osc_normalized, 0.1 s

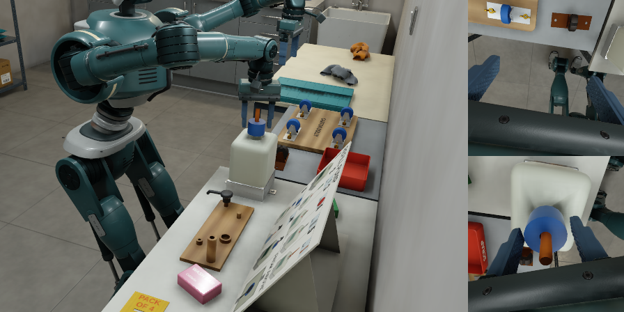R 431 22 210, 2 0 -100, -90 -43 -2, 59. L 418 307 332, 0 0 -100, 0 -100 0, 110. Base. Camera 811 -1091 707, -33 83 -46, 91 40 7

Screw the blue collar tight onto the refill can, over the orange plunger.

[0.001, 0.003, 0.001, -0.006, -0.004, 0.325, -0.07, 0.000, 0.000, 0.000, 0.000, 0.000, 0.000, -1.00, 0.000, 0.000, 0.000]
